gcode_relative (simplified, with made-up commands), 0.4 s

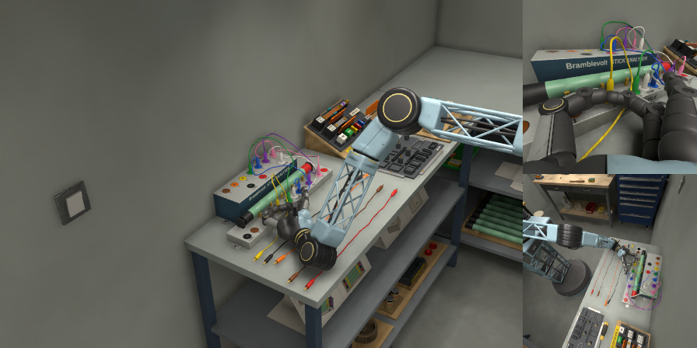R 919 48 46, 80 -60 -2, -60 -80 0, 0, tips 0 -15 159, 30 97 176, 0 2 156, -30 103 174. Base. Camera 141 1330 1099, 46 -71 -52, -86 -51 -7

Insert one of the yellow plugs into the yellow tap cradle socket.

G91 G1 X-0.3 Y-0.7 Z0.9 A0.0 B0.0 C0.0 S8.9
M100 (thumb) 0.0 -25.9 12.4
M100 (index) 0.0 24.5 -15.8
M100 (middle) 0.0 37.9 18.6
M100 (ring) 0.0 16.0 -12.2
